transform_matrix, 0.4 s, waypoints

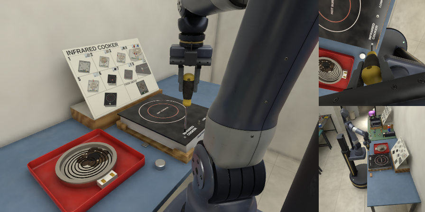R 258 -174 250, 1 0 -100, -85 -53 0, 31. Base. Camera -23 309 466, 56 -69 -45, -78 -63 0
matrix: 0.528 -0.849 0.007 0.258 -0.849 -0.528 -0.003 -0.174 0.006 -0.004 -1.000 0.250; gripper: 0.031
base: 0.000 0.000 0.000

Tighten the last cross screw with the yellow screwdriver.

matrix: 0.523 -0.852 0.008 0.257 -0.852 -0.523 -0.008 -0.175 0.011 -0.003 -1.000 0.240; gripper: 0.022
